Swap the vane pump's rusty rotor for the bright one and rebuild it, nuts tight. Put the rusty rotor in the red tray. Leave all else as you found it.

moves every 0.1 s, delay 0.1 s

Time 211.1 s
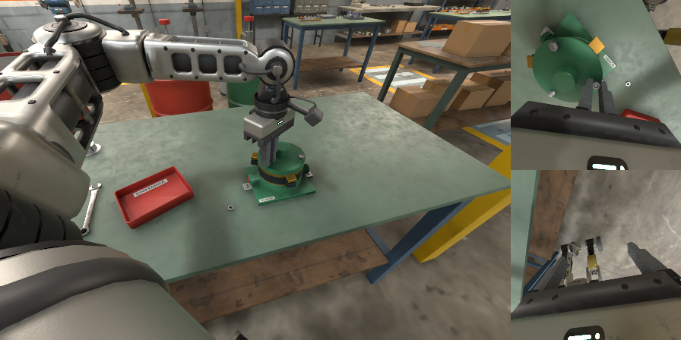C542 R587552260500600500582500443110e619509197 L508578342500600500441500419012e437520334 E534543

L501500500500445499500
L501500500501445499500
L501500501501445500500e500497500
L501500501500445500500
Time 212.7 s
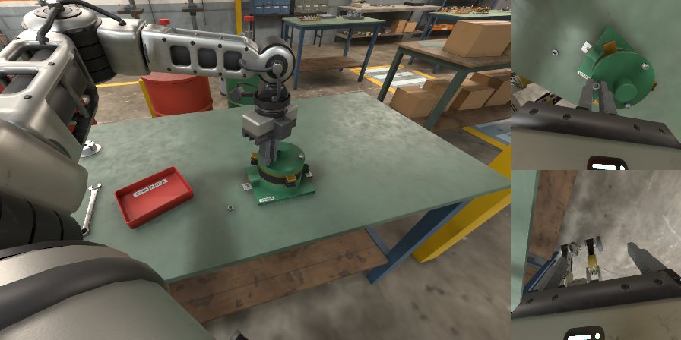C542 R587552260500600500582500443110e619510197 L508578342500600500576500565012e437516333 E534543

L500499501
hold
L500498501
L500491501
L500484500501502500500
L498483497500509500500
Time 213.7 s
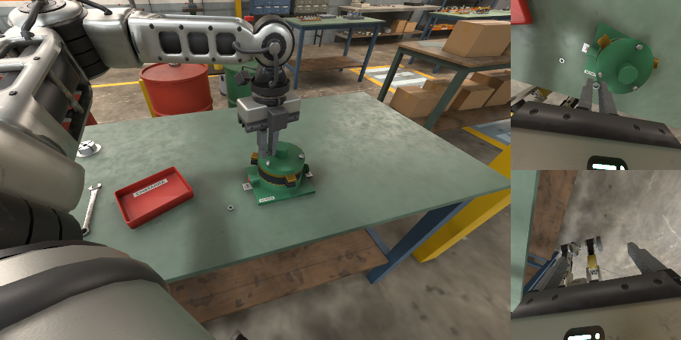C542 R587552260500600500582500443110e619510197 L506571338500600500595500532012e435514332 E534543

L492506484500551500500e492504498
L492507483500552500500e491504498
L492509484500552500500e492505498
L493512485499549500500e493505498
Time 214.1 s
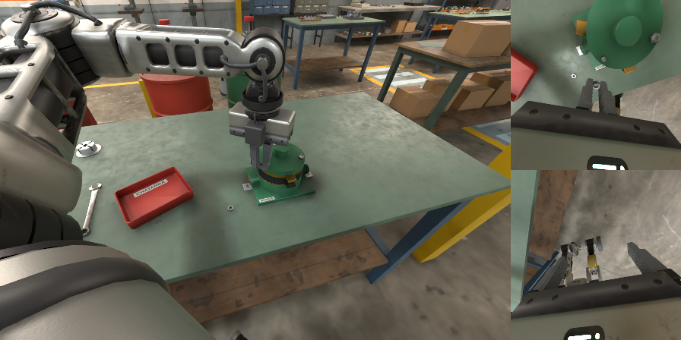C542 R587553260500600500582500443110e619510197 L503574331500600501590500456012e431517332 E534543

L493515486499546500500
L493519486500548500500
L492523485500551500500
L492525484500552500500
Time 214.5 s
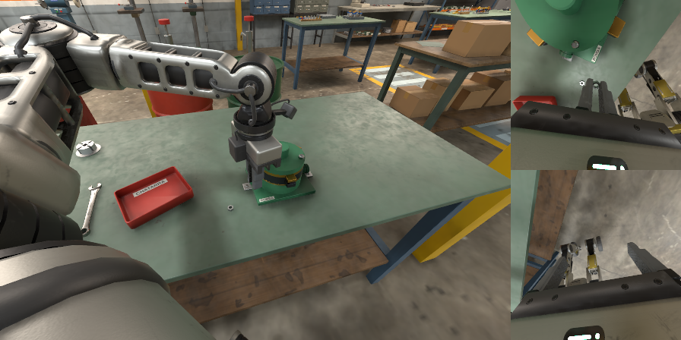C542 R587552260500600500582500443110e619510197 L500581325500600500536500407012e428520331 E534543

L492525484500552500500e496507499
L492526484500550500500
L493526486500546500500
L496527491500530500500
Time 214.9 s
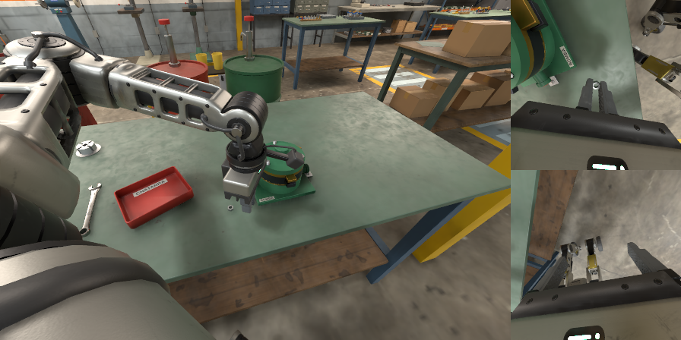C542 R587552260500600500582500443110e619510197 L496593318500600500461500408012e426524331 E534543

L498527496500513500500
L500521499
L500513500
L500506500
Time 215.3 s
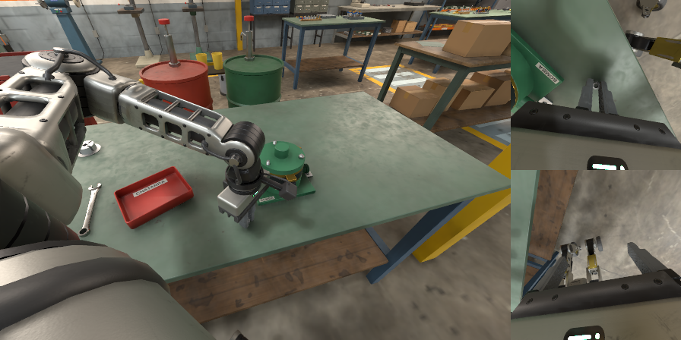C542 R587552260500600500582500443110e619510197 L495603316500600500443500418012e427529331 E534543

hold
L500501501
hold
L500501501500500500510
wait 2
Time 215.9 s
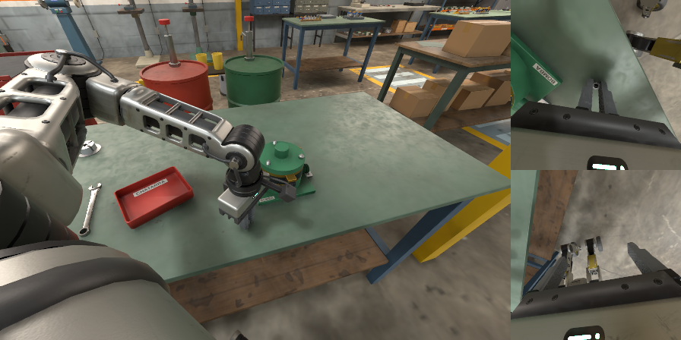C542 R587552260500600500582500443110e619510197 L495604316500600500443499418014e427529331 E534543

hold
L500500501
L500493501
L501484501
L504472503500505500500
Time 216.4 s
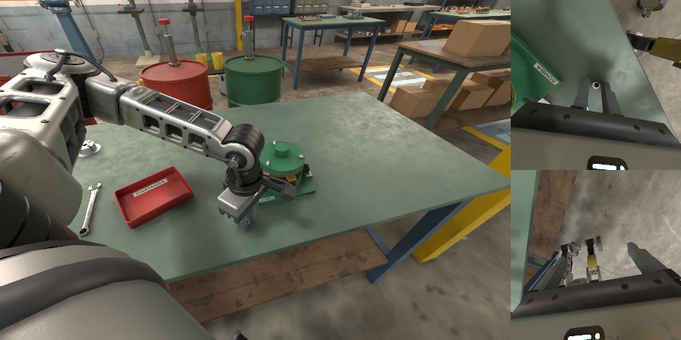C543 R587552260500600500582500443110e619509197 L495602316500600500443500418022e427529331 E534543

L508464507500512500507e503481500
L513460512500520500500e507481502
L518459517500527500500e513482503
L523462521500534500500
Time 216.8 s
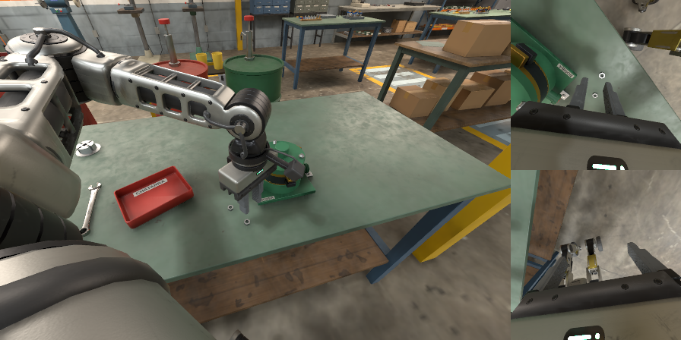C543 R587552260500600500582500443110e619510197 L499588320500600500430500429029e428523331 E534543

L526467525500539500493
L529474528500544501500
L532482530501548500500
L533489530500549500500
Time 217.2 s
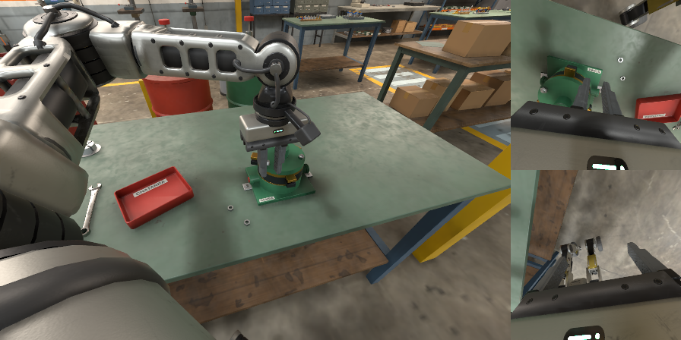C542 R587552260500600500582500443110e619510197 L510573330500600500402500479022e438517334 E534543

L532494530500549500500e532497504
L529498528501545500500
L525501524501538500500
L517505516501526500500
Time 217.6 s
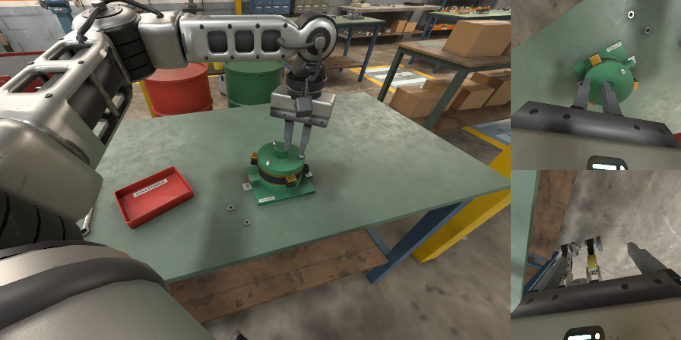C542 R587552260500600500582500443110e619510197 L524569343500600499413500549022e452516335 E534543

L509507509501514499500
L503504503501506499500
hold
L500500500500500500500
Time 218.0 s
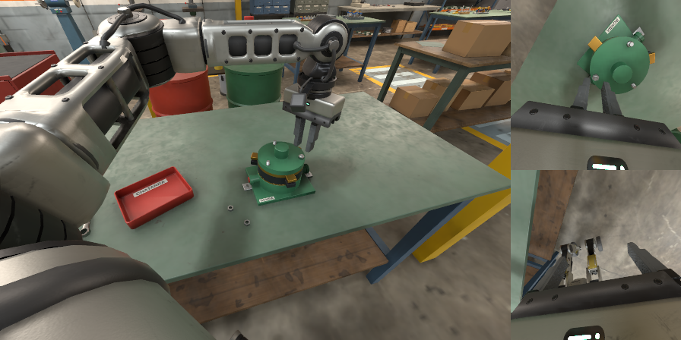C542 R587553260500600500582500443110e619510197 L529571348500600500428500570022e458518336 E534543

hold
hold
L500506500
L500512500
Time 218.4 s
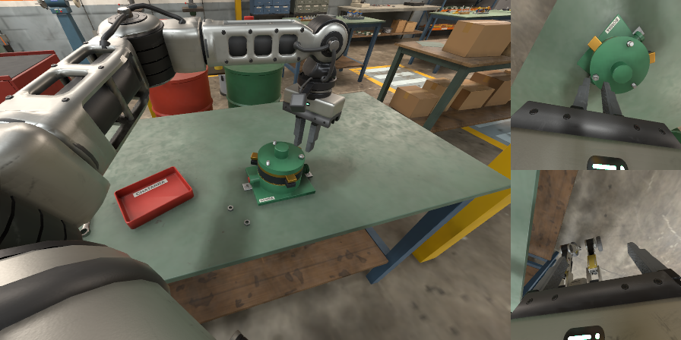C542 R587553260500600500582500443110e619510197 L529571348500600500428500570022e458518336 E534543

L500515500
L500515500
L500513499
L500509500
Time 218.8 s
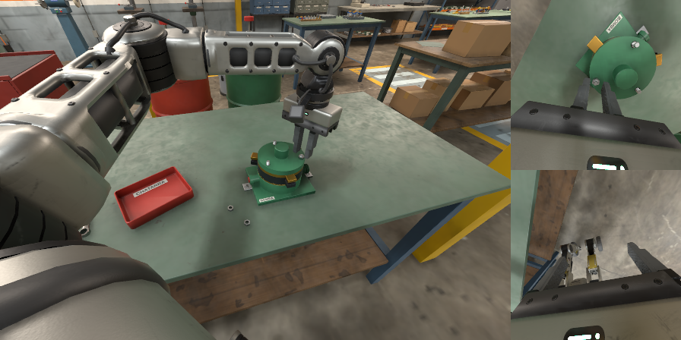C542 R587553260500600500582500443110e619510197 L529577348500600500428500570022e458521336 E534543

L500504500
hold
L500500500
hold
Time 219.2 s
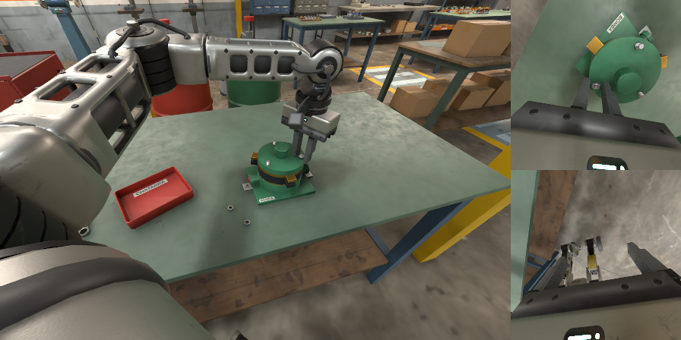C542 R587553260500600500582500443110e619510197 L529580348500600500428500570022e458522336 E534543

L500500500500500500478
hold
hold
hold
L500500500500496500500
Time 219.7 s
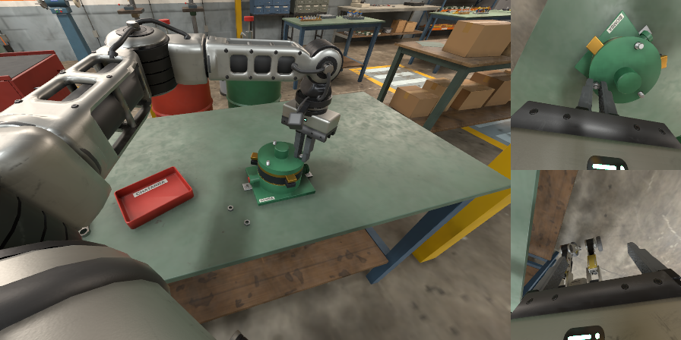C542 R587553260500600500582500443110e619510197 L529580348500600500428500570012e458522336 E534543

L500500500500476500500
L500500500500454500500
L500500500500444500500e502497500
L500500500500442500500
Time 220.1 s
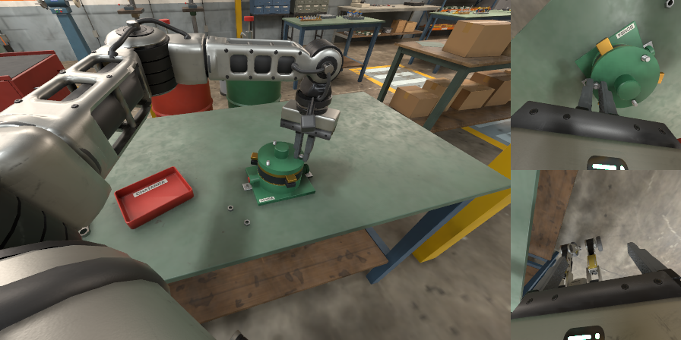C542 R587553260500600500582500443110e619510197 L529580348500600500408500540012e458522336 E534543

L500500500500442500500
L501500500500442500500e500495499
L501500500500442499500
L501500500500442499500
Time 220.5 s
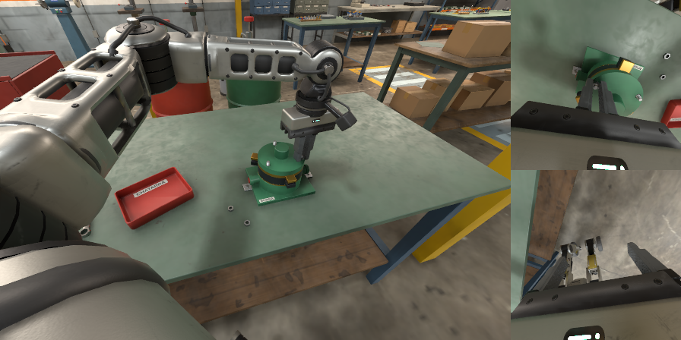C542 R587553260500600500582500443110e619510197 L529580348499600500411499455012e458520336 E534543

L501500500500442500500
L501500500500442500500
L501500500500443500500e500494499
L501500501501443499500
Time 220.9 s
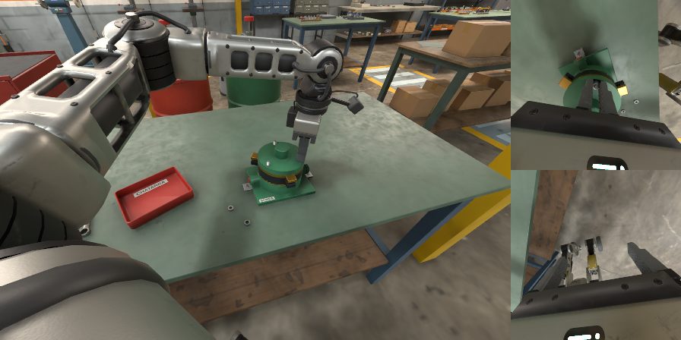C542 R587553260500600500582500443110e619510197 L529580348499600499478499402012e458519336 E534543

L501500501501442500500
L501500501500442500500
L501500501500442500500
L501500501501442500500e501495499
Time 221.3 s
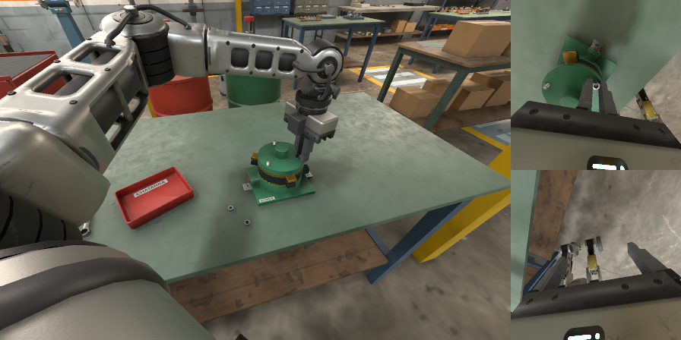C542 R587553260500600500582500443110e619510197 L529580347499600499561500421012e459517336 E534543

L501500501501442500500
L501500501501442500500
L501500501501442500500e501492498
L501500501501442500500
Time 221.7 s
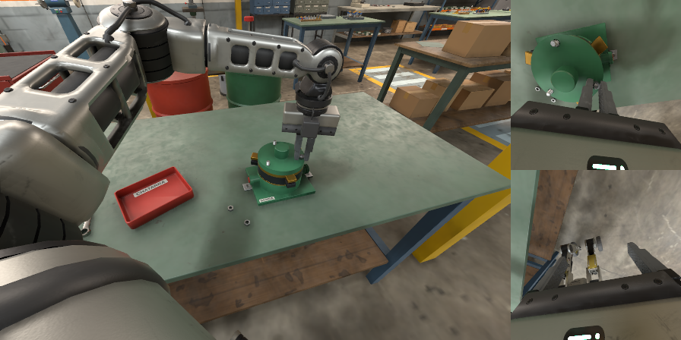C542 R587553260500600500582500443110e619510197 L529580347499600499600501497012e459516335 E534543

L501500501500442500500
L500500501500442500500
L500500501501442500500
L500500501501446500500
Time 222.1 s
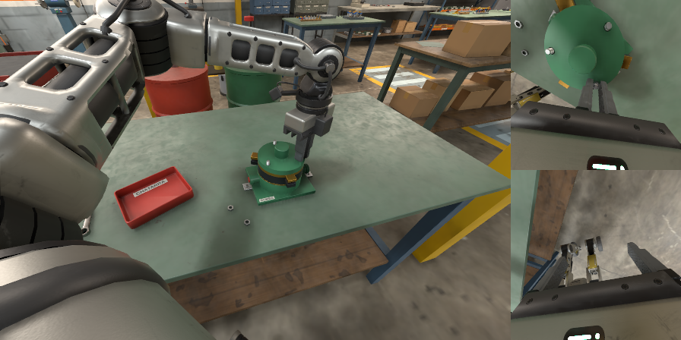C542 R587552260500600500582500443110e619510197 L529579347500600499566501575012e459513335 E534543

L500500501500466500500
hold
hold
hold
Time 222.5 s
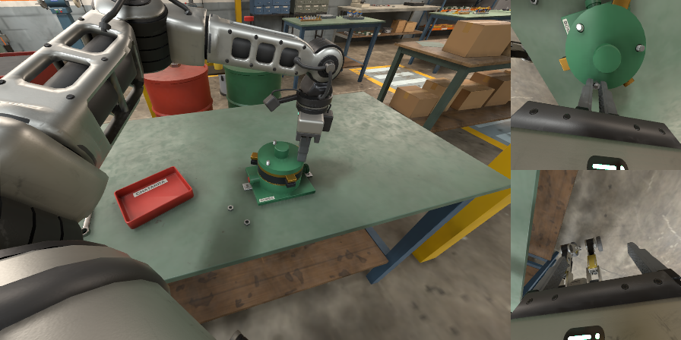C542 R587552260500600500582500443110e619510197 L529579347500600500520500598012e459512335 E534543

L500500501500500500510
L500500501500500500508
hold
hold
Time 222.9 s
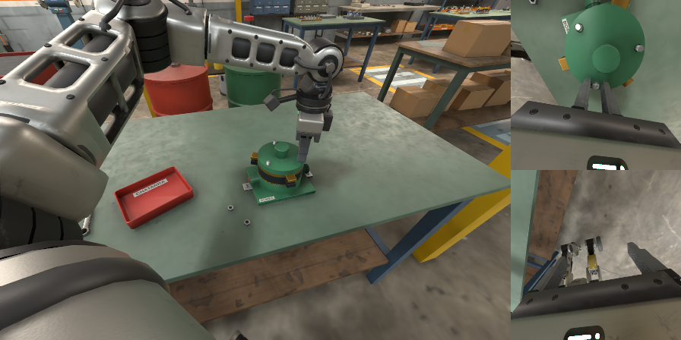C542 R587552260500600500582500443110e619510197 L529579348500600500520500598020e459512334 E534543

L500500499500513500500
L500500499500536500500
L500500500500552500500e500503501
L500501500500557500500
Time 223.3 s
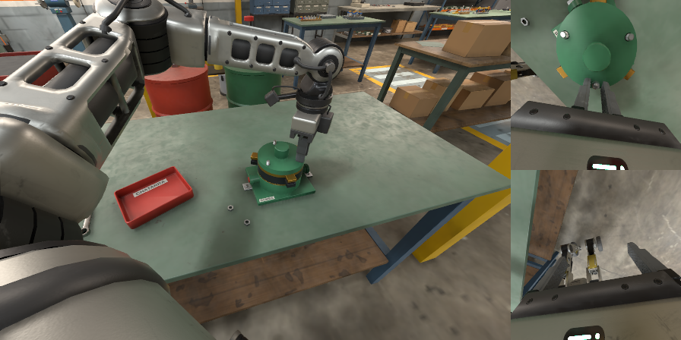C542 R587552260500600500582500443110e619510197 L529579348499600500553501585020e459513335 E534543

L500500500500557500500
L500500500500557500500
L500500500500557500500
L500501500500557500500e498501500
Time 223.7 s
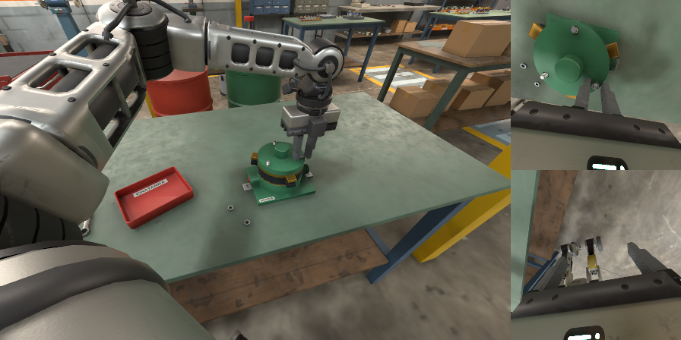C542 R587553260500600500582500443110e619510197 L529579348500600500599500514020e459515335 E534543

L500500500500557500500
L500499500500558500500
L500500500500558500500
L500500500500557500500
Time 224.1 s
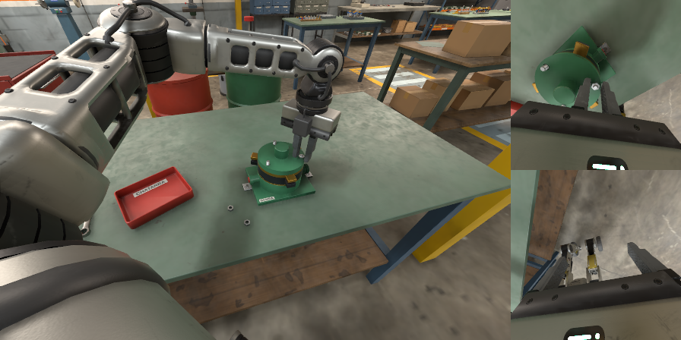C542 R587553260500600500582500443110e619510197 L529579348500600500574500433020e459516335 E534543

L500500500499557500500
L500500500500557500500
L500500500500557500500e499501500
L500501500500557500500
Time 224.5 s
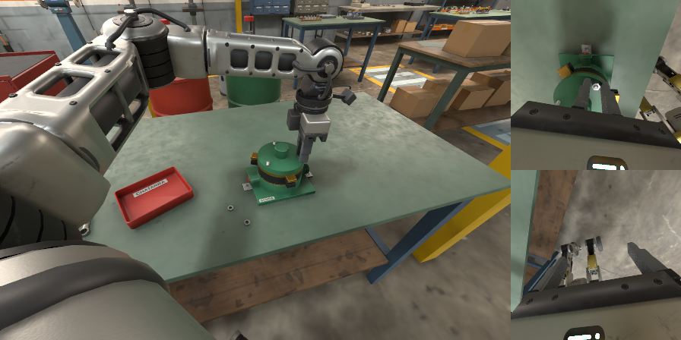C542 R587553260500600500582500443110e619510197 L529579347500600500497500400020e458519336 E534543

L500500500500557500500
L499500500500557500500
L500500500500558500500
L500500500500558500500e500500500
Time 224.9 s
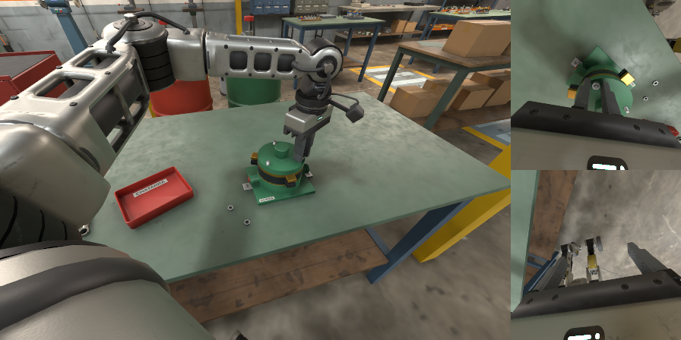C542 R587552260500600500582500443110e619510197 L529579348500600500422500438020e458520336 E534543

L501500500500557500500
L501500500500557500500
L500500500500557500500
L499500500500557500500
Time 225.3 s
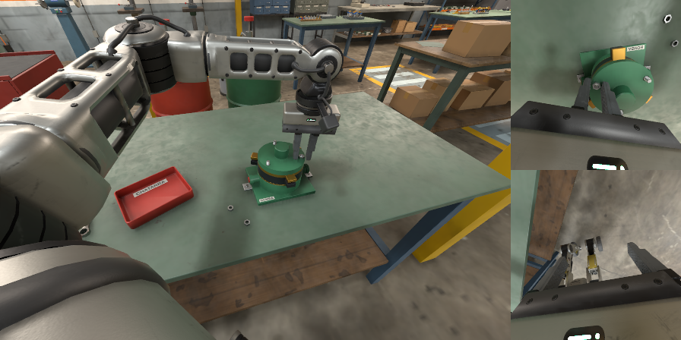C542 R587552260500600500582500443110e619510197 L529579348500600500402500520020e458521336 E534543

L500500500500545501500
L500500500500521501500
L500500500500505500500
hold
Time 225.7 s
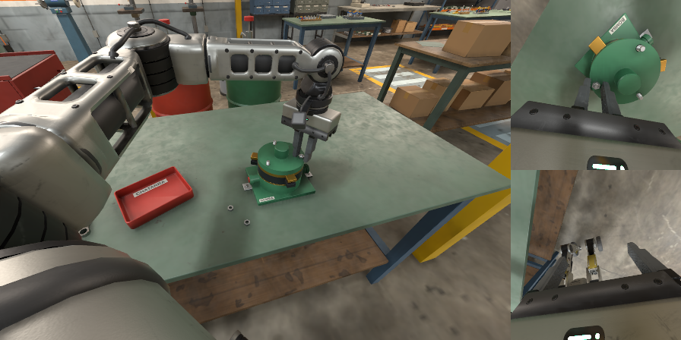C542 R587553260500600500582500443110e619510197 L529579348500600500425500566020e458522336 E534543

hold
L500501500500500500480
hold
L500500500
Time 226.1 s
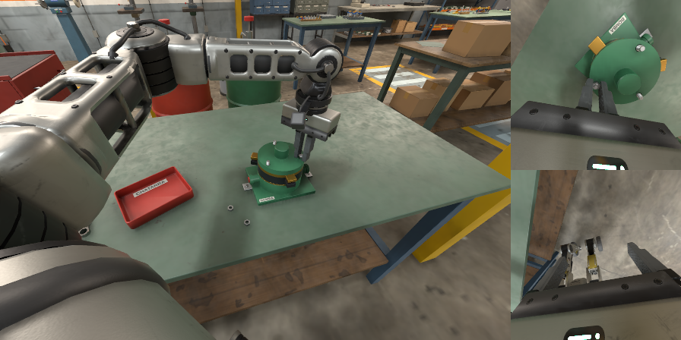C542 R587552260500600500582500443110e619510197 L529579348500600500425500566012e458522336 E534543

hold
L500500500500487500500
L500500500500463500500e502496500
L500500500500448500500
L500500500500444500500
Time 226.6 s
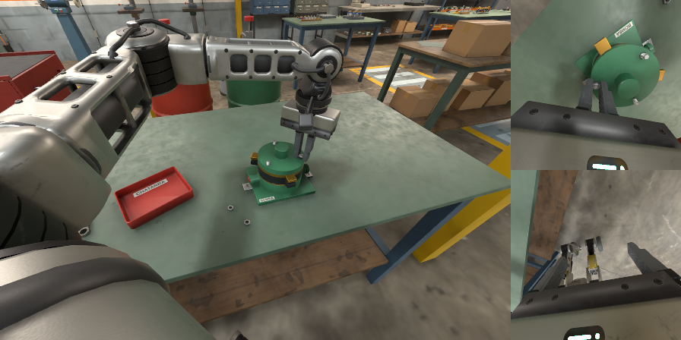C542 R587553260500600500582500443110e619510197 L529580348500600500410500545012e458522336 E534543

L500500500500443500500
L501500500500442500500e501495499
L501500500500442500500
L501500500500443500500
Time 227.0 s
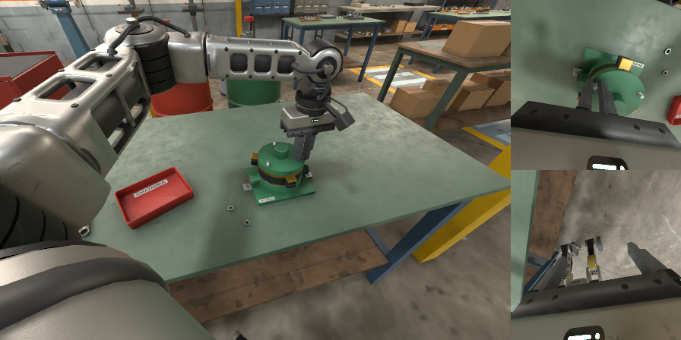C542 R587553260500600500582500443110e619510197 L529580348500600500408500461012e458520336 E534543

L501500500500443500500
L501500500500443500500
L501500500500443500500e500494499
L501500500501442500500
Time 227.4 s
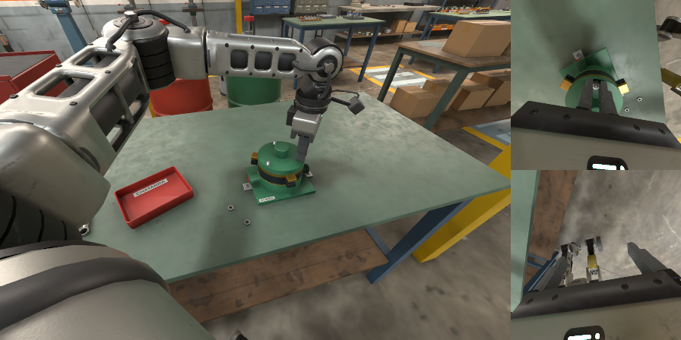C542 R587552260500600500582500443110e619510197 L529579348499600499471499404012e458519336 E534543

L501500501501442500500
L501500501500443500500
L501500501500443499500
L501500501501442499500
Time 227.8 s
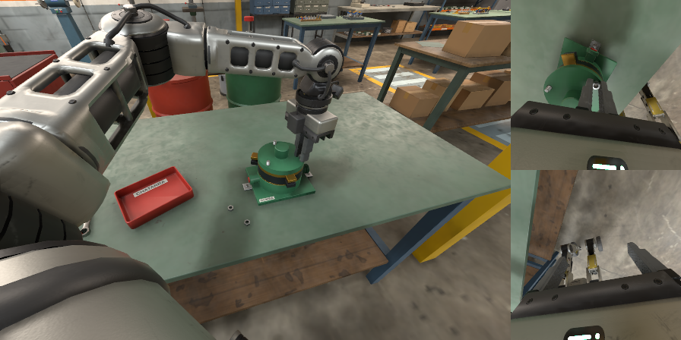C542 R587552260500600500582500443110e619510197 L529579347499600499555500416012e458517336 E534543

L501500501501442500500e502494499
L501500501500443500500
L501500501500443500500
L501500501500442500500
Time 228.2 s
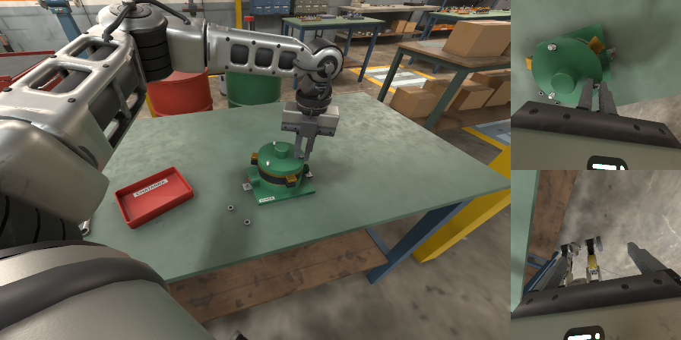C542 R587553260500600500582500443110e619510197 L529579347500600500599500488012e459515335 E534543

L501500501500442500500e500492498
L500500501500443500500
L500500501501443500500
L500500501501442500500
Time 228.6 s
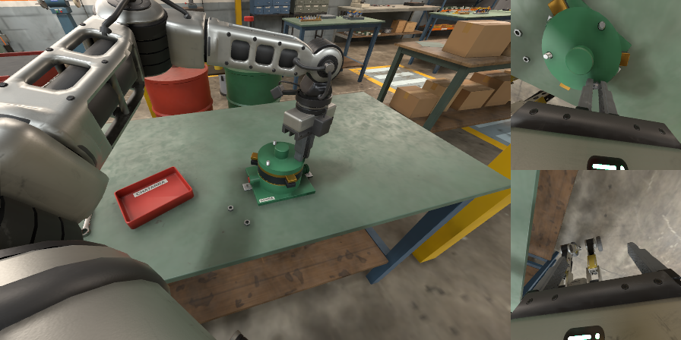C542 R587553260500600500582500443110e619510197 L529579347500600499573500569012e459513335 E534543

L500500501500455500500
L500500501500479500500
hold
hold
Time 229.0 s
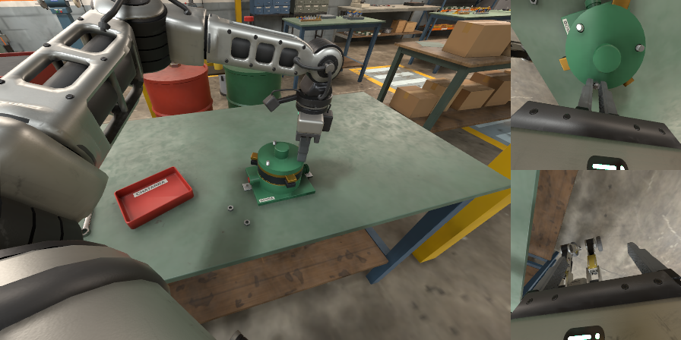C542 R587553260500600500582500443110e619510197 L529579347500600500519500598012e459512334 E534543

L500500501500500500510
L500500501500500500508
hold
hold
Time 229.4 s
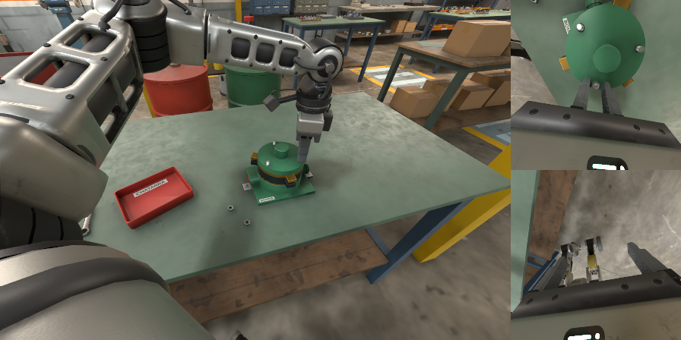C542 R587553260500600500582500443110e619510197 L529579348500600500518500598020e459512334 E534543

L500500499500504500500
L500500499500524500500
L500500500500546500500
L500500500500556500500
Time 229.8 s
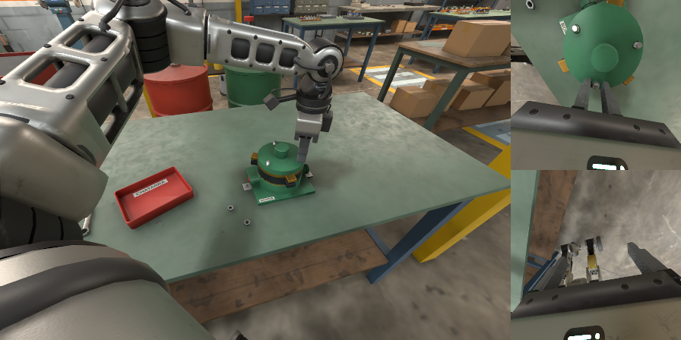C542 R587553260500600500582500443110e619510197 L529579348500600500534500594020e459512335 E534543

L500500500500557500500e500503501
L500501500500557500500
L500500500500557500500
L500500500500557500500
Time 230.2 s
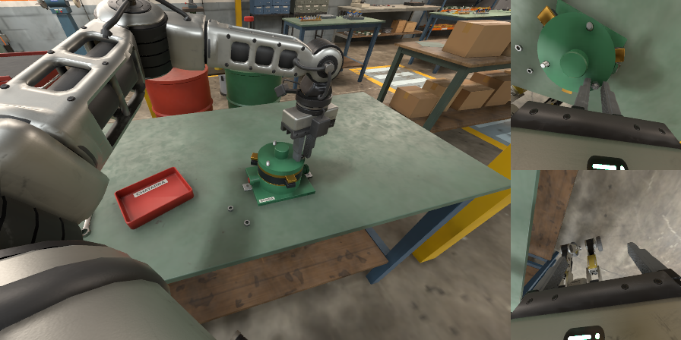C542 R587553260500600500582500443110e619510197 L529580348500600500593500536020e459514335 E534543

L500500500500558500500
L500500500500558500500
L500500500500557500500e499501500
L500500500500557500500
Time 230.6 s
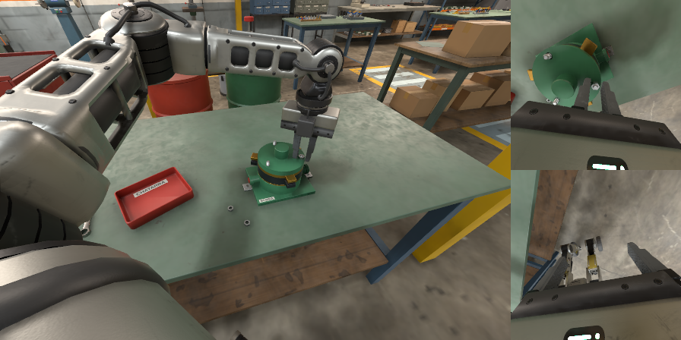C542 R587553260500600500582500443110e619510197 L529580348500600500587500451020e458517336 E534543

L500500500500557500500
L500501500500557500500
L500500501500557500500
L500500500500557500500
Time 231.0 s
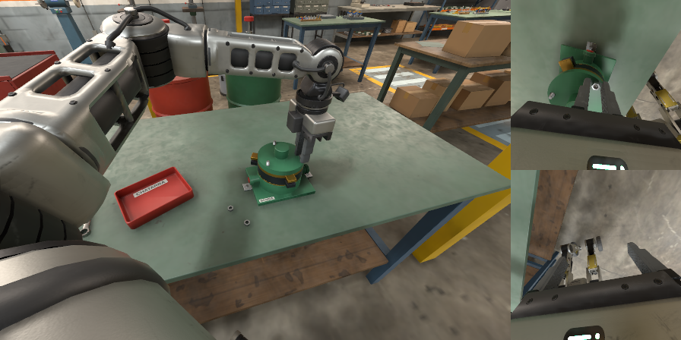C542 R587553260500600500582500443110e619510197 L529580348500600500520500402020e458518336 E534543

L500500500500557500500e499501500
L500500500500558500500
L500500500500558500500
L500500500500557500500
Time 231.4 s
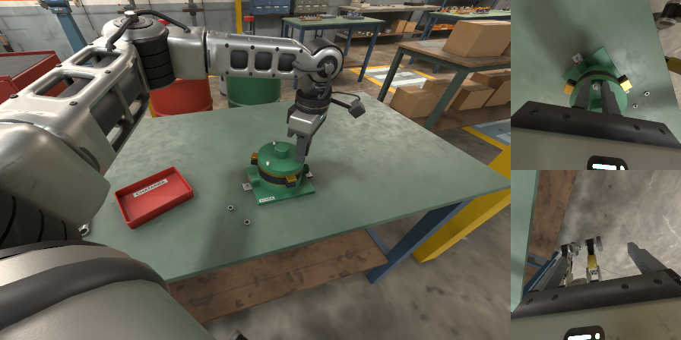C542 R587553260500600500582500443110e619510197 L529579348500600500437500422020e458519336 E534543

L500500500500557500500
L500500500500557500500
L500500500500557500500e501499500
L500500500500558500500
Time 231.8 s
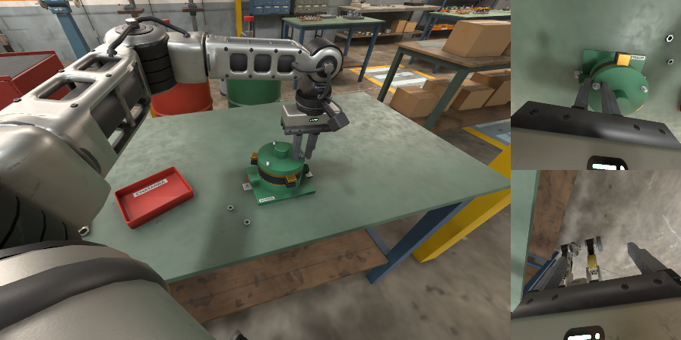C542 R587553260500600500582500443110e619510197 L529579348500600500400500498020e458521336 E534543

L500500500500554500500
L500500500500533501500
hold
L500500500500502500500
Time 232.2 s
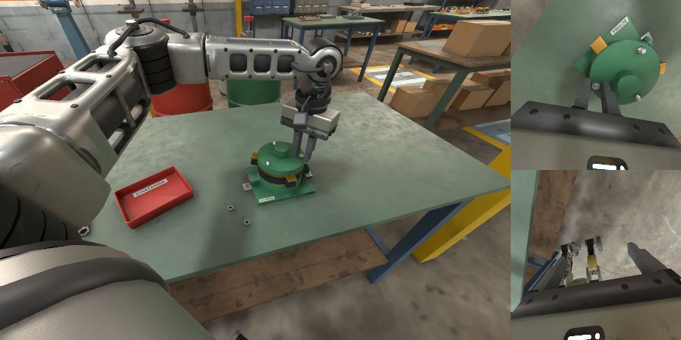C542 R587552260500600500582500443110e619510197 L529579348500600500423500564020e458521336 E534543

hold
hold
L500500499500499500480
hold
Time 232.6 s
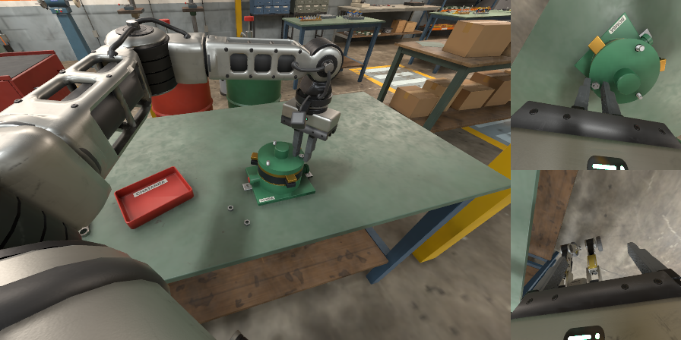C542 R587552260500600500582500443110e619510197 L529579348500600500425500566020e458521336 E534543

L500500500
hold
L500500500500496500500
L500500500500476500500
